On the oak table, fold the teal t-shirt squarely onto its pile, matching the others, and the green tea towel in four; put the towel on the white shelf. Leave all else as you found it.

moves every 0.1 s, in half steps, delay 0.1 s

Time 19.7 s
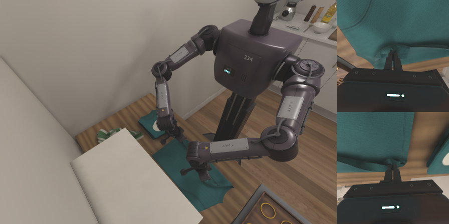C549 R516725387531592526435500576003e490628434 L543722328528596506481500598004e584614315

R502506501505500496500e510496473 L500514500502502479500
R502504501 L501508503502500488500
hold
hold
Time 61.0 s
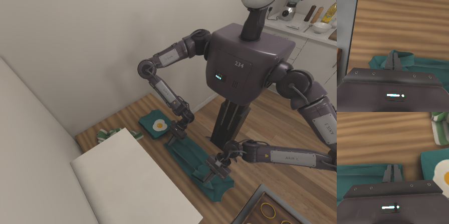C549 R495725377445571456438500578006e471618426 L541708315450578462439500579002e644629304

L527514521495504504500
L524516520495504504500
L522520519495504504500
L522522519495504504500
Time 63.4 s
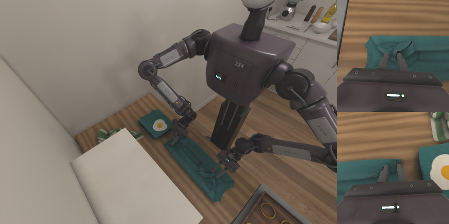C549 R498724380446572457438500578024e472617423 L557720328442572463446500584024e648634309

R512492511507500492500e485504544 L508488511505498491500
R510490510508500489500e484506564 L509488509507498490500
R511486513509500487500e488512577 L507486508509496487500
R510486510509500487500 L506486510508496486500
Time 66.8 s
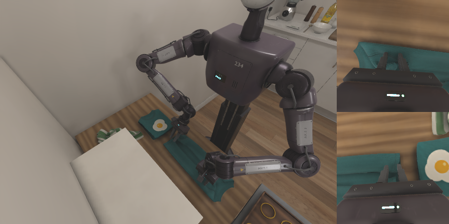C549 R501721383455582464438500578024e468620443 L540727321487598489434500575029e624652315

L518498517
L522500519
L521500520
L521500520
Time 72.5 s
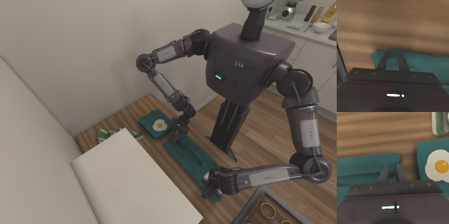C549 R501721383455582464438500578024e468620442 L547730308496600497434500576029e623644307

L489498492
L489498492
L494498494
hold
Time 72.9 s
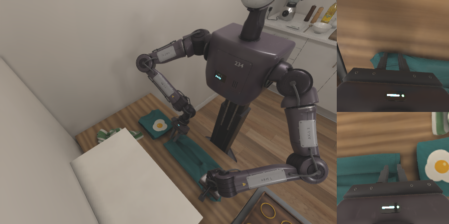C549 R501721383455582464438500578024e468620442 L544730306496600497434500575029e620644307

hold
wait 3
L500500500
hold
hold
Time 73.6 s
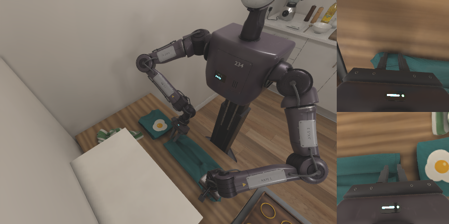C549 R501721383455582464438500578024e468620442 L544730306496600496434500576029e620644307

L502498501
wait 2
R502494501 L502494501
R502482501e501486507 L502482501e496482498
R501466503e501466503 L501464503e496464498
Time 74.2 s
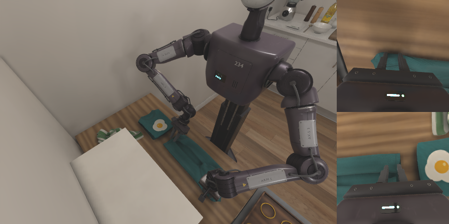C549 R501720383455582464438500578024e468620443 L545730306496600497434500575029e620644306

R501454503e499456502 L501454503e496456500
R501450503e499458506 L501450503e496456500
R501452503e501460507 L501452503e496458500
R500460500e501460498 L499460502e496460500
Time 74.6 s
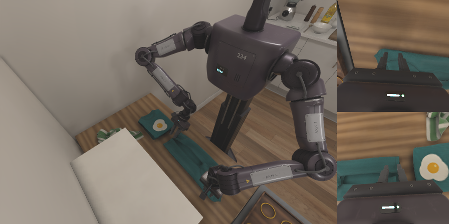C549 R501709384455582464438500578024e468612444 L544719306496600496435500576029e620635306

R500476500e501468489 L500476500e495470502
hold
R501500503
hold
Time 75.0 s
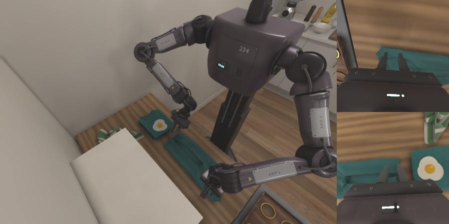C549 R501705383455582464438500578024e468605443 L544715306496600497434500575029e620629306

L501496503
hold
hold
R507500499501498498500
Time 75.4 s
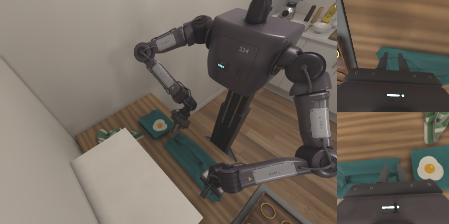C549 R501705383455582464438500578024e468605443 L544715306496600496434500576029e620629306

R520502493500496496500
R533506489500492496500e506518501
R546506482499488493500e512526504
R561506476499486490500e512532502
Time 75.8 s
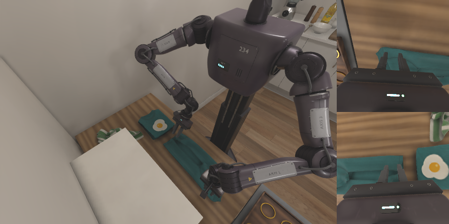C549 R507706381459583463434502575024e469607443 L544715306496600496434500576029e620629306

R573504471499484488500e518540501
R582502467499480486500e521544502
R590498460495478484500e526548507
R594492457492478485500e533554511
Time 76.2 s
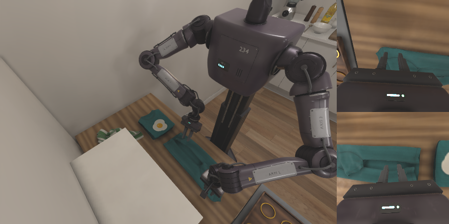C549 R523707374473586457425509566024e473616443 L544715306496600497434500576029e620629306

R595484454491478486500e537556511
R592478452490478485500e541556513
R587474449485480485500e547558519
R578468449483482489500e554558522
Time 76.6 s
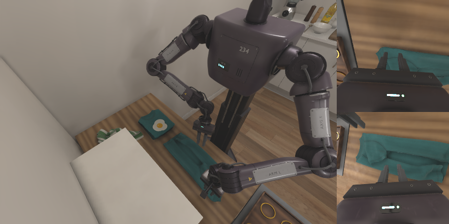C549 R544704363491585449417522552024e481629445 L544715306496600496434500576029e620629306

R563464450482486490500e560556528
R548464453482490495500e565554531
R530466457483492498500e568548534
R513470464484496500500e573542537
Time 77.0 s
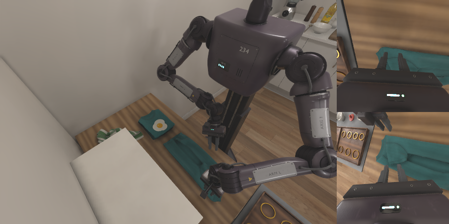C549 R557696351501578438414533540024e494641451 L544715306496600497434500576029e620629306

R495480475488500505500e574536540
R481490485491504509500e577532539
R469500495493506512500e577524539
R461508509499508515500e575516538
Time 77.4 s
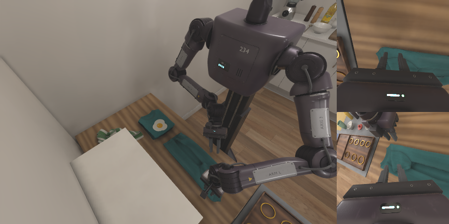C549 R554693345497573432414532538024e511650460 L544715306496600497434500576029e620629306

R455518521503508515500e570510538
R453526532508508515500e567506536
R453530541512510516500e564502532
R456532547512508516500e559498530
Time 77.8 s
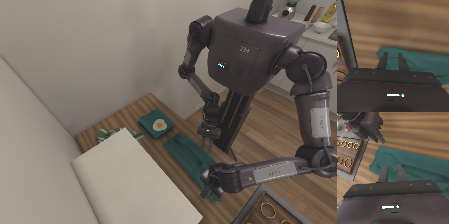C549 R544698350485575436413521545024e527652469 L545715306496600497434500576029e620629306

R463534551515506515500e552496526
R468532551516506513500e545494522
R474526548513506509500e538494518
R480522541511504508500e529494513
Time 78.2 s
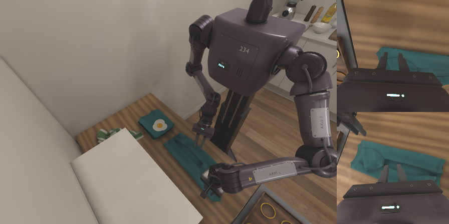C549 R536705361474580445414507551024e539651475 L544715306496600497434500576029e620629306

R486516534511502506500e520496509
R492510523507500504500e513498505
R496504512e506500501
hold
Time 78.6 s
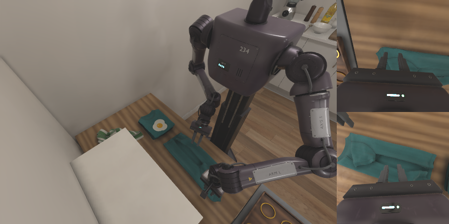C549 R533708367471582451414500552024e544650478 L544715306496600497434500576029e620629306

hold
R503498499500500500503 L501496510495508504500
R506500497 L504494518492516511500
R507500495 L504494522491516513500
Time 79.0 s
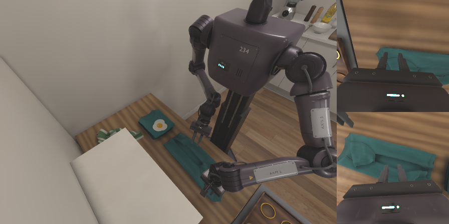C549 R533708366470582451414500552024e544650478 L544715307493600495438500578029e621629306

R507500495 L504494522491516513500
R505500496 L503494520491518513500
R505500496 L503494520491518513500
R506500497 L502494522493518512500
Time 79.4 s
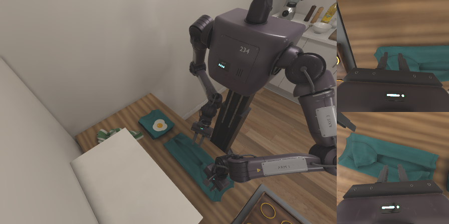C549 R535709365470582451414500552027e545651476 L545714311482598489449500586029e629626306

R506498497 L502494522493516512500
R507498495 L501492519492516514500
R507500495 L505494521494518515500
R506500497 L503492520494518515500
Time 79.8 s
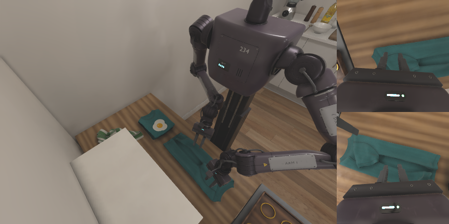C549 R536709363470582451414500552027e546651475 L546713315471595487460500592029e637623306

R505500496500502500503 L502494522494518515500
R505500496 L500494521496516516500
R505500496 L502494522496516516500
R505500496 L502492522496518516500
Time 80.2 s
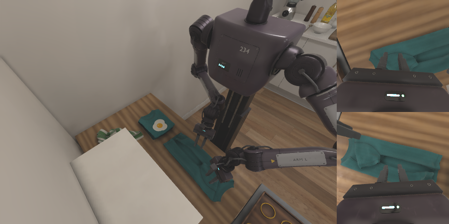C549 R538709362470582452415500552027e547652472 L546711319458590489473500596029e643618306

R506500497 L502494522497518514500
R507498495 L503494520497516514500
R506498494 L503494520496516516500
R506500497 L502494522498518517500
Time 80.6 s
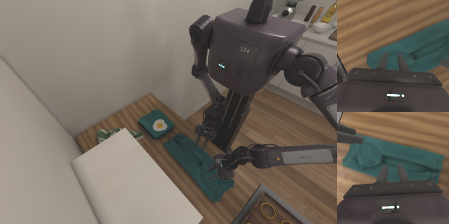C549 R539709360470582451415500552030e548652471 L547710323447585493486500599029e648615306

R505500498 L503494520499516515500
R503500499 L502496513500510509500
R502500501
hold
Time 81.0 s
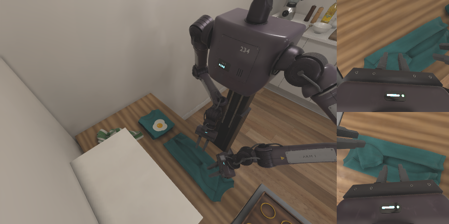C549 R540709359470582452415500552030e549653469 L547709326439579498496500600029e650613307

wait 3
L500498504
hold
hold
L498500504
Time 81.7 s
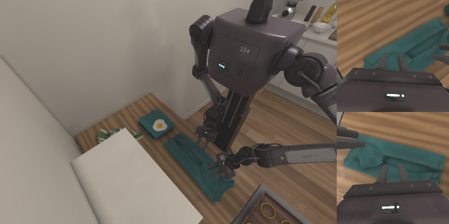C549 R540709359470582452415500552030e549653469 L547709326440580498496500600029e650613307

hold
hold
L501498503e507506508
Le515514519
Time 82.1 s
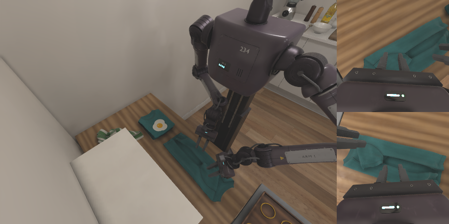C549 R540709359470582452415500552030e549653469 L547710326440580498496500600029e650613307

Le520518527
Le521520529
Le520522531
Le519526536
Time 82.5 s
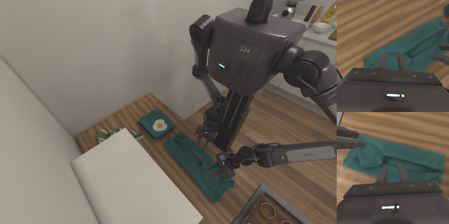C549 R540709359470582452415500552030e549652469 L547710326440580498496500600029e654617312

Le519528540
Le519528544
Le516530550
Le515532556
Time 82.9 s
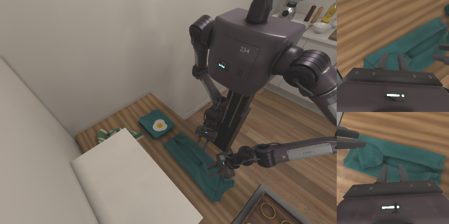C549 R540709359470582452415500552030e549653469 L547710326439580498496500600029e659623321

Le512534561
L499498502e508536566
Le503538570
Le499536574
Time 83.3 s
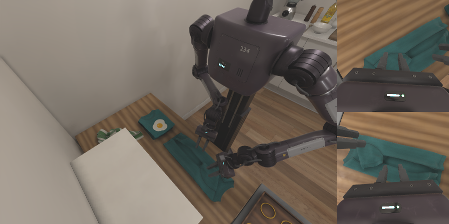C549 R540709359470582452415500552030e549652469 L547709326439580498496500600029e662630335

Le493536576
Le488534577
L501500503e486524559
Le493510526
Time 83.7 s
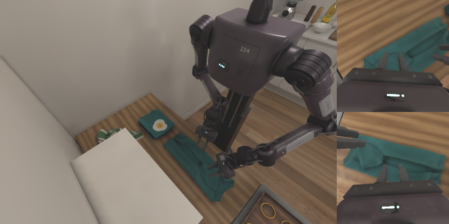C549 R540709359470582452415500552030e549653469 L547709326439580498496500600029e660638351

hold
hold
hold
B500501497
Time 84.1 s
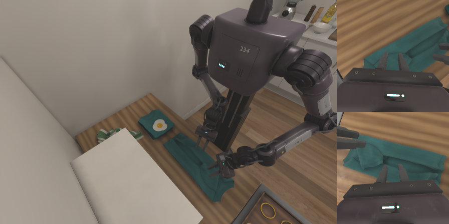C549 R540709359470582452415500552030e549653469 L547710326440580498496500600029e660639355

B500502489
B500504479
B500506469
B500508461
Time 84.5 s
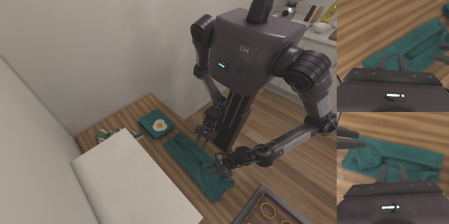C549 R538709361468582453417500556030e551653470 L544710328440580500500500600029e658639352

B500510453
B500512446
B501513440
R501498503499500502500 B501513434
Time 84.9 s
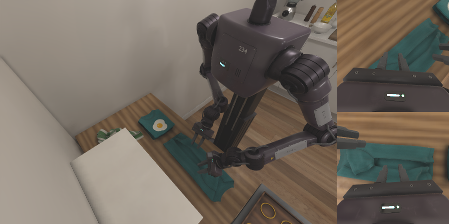C549 R533709366461582458427500568030e561653471 L533710332440580510516500599029e651639339

B501514429
B501515425
B501516423
R502500501 B501516422
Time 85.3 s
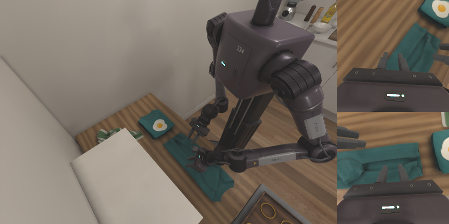C549 R526709374452582468444500583030e577653471 L519710341444580523537500593029e636639323

B501516422
B501516422
B500515424
B500515427
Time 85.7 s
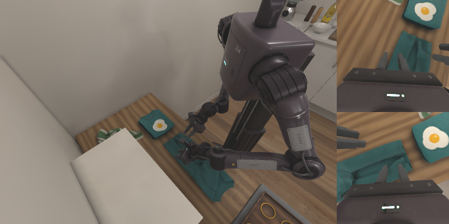C549 R522709385446582481466499594030e595653467 L507710354451580536559500581029e615639308

B501514432
B501513437
B500511443
B500510450
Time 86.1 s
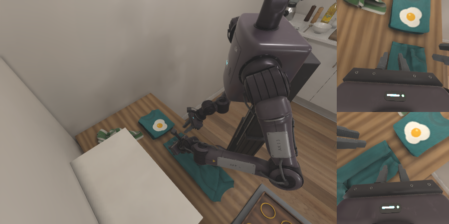C549 R520709394443582492486500599030e609653459 L499710368460580545574500567029e595639300

B500509458
B500507466
B500505475
B500503484
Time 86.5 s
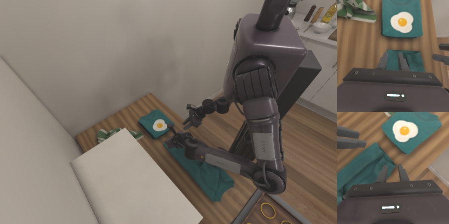C549 R520709400442582499498500600030e617653453 L496710377465580550582500558029e582639297

hold
hold
hold
hold
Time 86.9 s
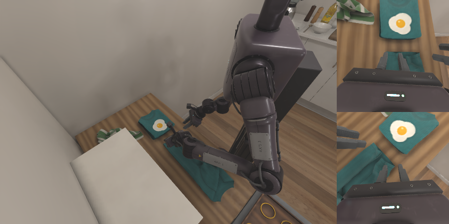C549 R520709401442582500500500600030e618653452 L496710378466580550583500556029e579639297

hold
R497508496500498500500 L498512504498502499500
R492518493500494500500 L493526508498504499500
R490522493500494500500 L491530509498504499500
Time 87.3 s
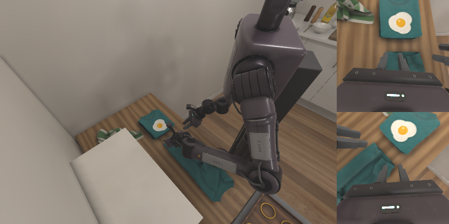C549 R519711401443582500499499600030e618653451 L495712378467580550583500555029e578640297

R492522493498494499500 L493528508498504499503
R492522493498494499500 L494526506498504499500
R494522494499494502500 L496526507498502499500
R496522495499496502500 L496524507498502499500
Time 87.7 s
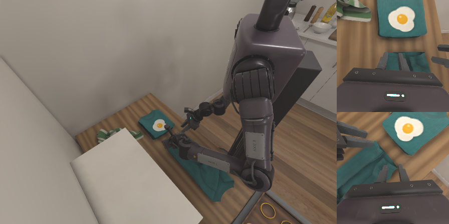C549 R517716399443582497494500600030e616653451 L493718380469581550585500553029e574642300

R496522498500496500500 L497522505498502499500
R496520498 L498520504
R497522496 L498520504
R499522497 L499520502
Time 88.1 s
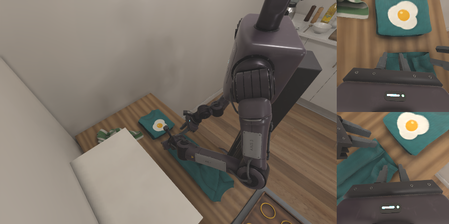C549 R516721398443582495492500600030e615654451 L492724381470582550585499552032e572644302

R500522500 L501518503
R499522502 L501514503
R500522500 L501514503
R502522501 L501514503
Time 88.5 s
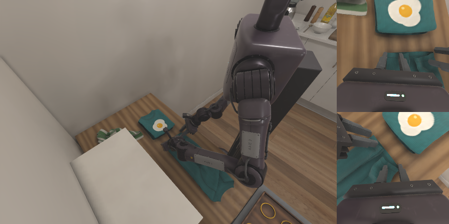C549 R515726397443582495492500600030e614654449 L491728381470582550585500552032e571646304

R501520503 L502512501
R502512501 L502506501
hold
hold
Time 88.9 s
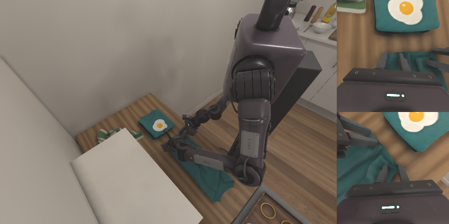C549 R515730397443582495492500600030e613654449 L491730381470581550585500552032e570646305

hold
R502502501500500500497 L502502501497502501497
R502502501500500500493 L502502501497502501490
L503502499500500500490
L503502499500498500494
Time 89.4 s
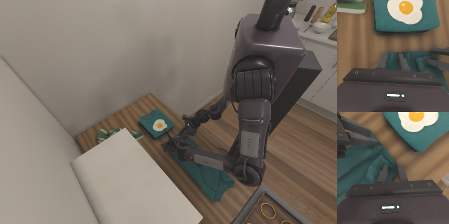C549 R515730397443582495492500600023e613654449 L491730381470582549586500551023e570646305

hold
L502502501500500500503
R504502502500500500495 L502502501500500500496
hold
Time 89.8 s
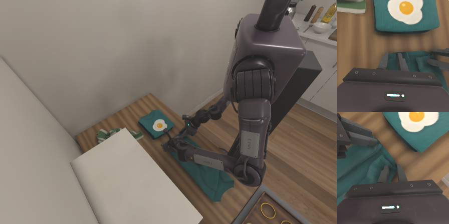C549 R515730397443582495492500600019e613654449 L491730381470581550586500552025e570646305

hold
hold
R504502502501500498495 L502502501498500499494
hold
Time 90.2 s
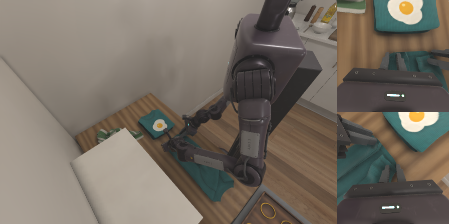C549 R515730397443582495492501600014e613654449 L491730381470582550586500552014e570646305

hold
R504502502502500501496 L504502500500500500496
hold
hold
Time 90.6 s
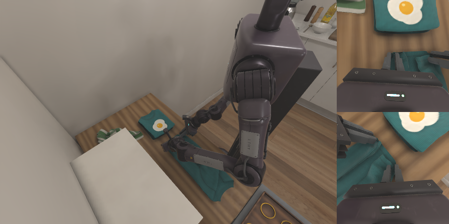C549 R515730397442582495492500600010e613654448 L491730381470582550586500552011e570646305

hold
R504502502500500500497 L502502501500500500496
hold
hold
hold
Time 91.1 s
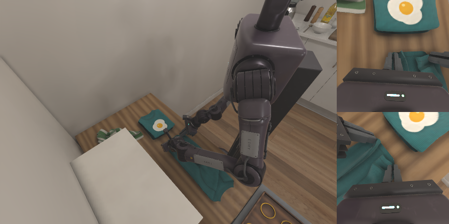C549 R515730397442581495492500600005e613654448 L491730381470581550586500552005e570646305

hold
L504502502
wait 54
R502498501 L502496501
R501492503 L502492501
R501486503501500498495 L501486503
R503482504 L500480504
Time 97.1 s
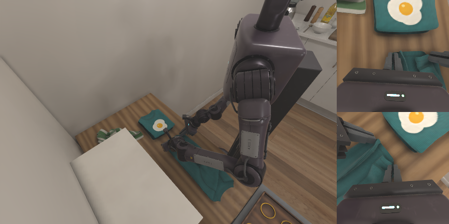C549 R515729397443582495492500600005e613654449 L491729381470582550586500552005e570646305

R500478504 L500476504
R497474505 L497472505
R495468509 L495468509
R493464512 L492464511
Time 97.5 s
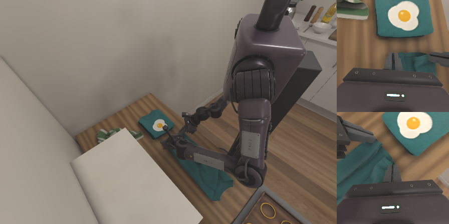C549 R514724398443582495492500600003e613654449 L491723382470582550586500552005e571645304

R491460513 L490460510
R489458512499500502500 L489458512
R489458512e494500515 L488458514
R488460514 L489460512
